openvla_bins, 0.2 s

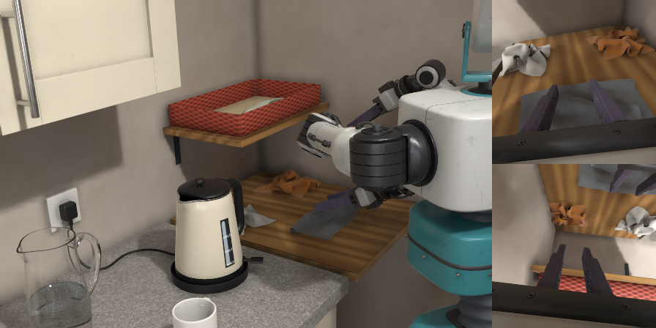R 307 -109 1581, -58 44 68, -64 27 -72, 31. L 223 108 1576, -70 27 66, 60 -28 75, 58. Base. Camera 672, -4 -94 -33

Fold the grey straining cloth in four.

128 128 128 128 128 128 62 128 128 130 130 128 129 121 128 128 128
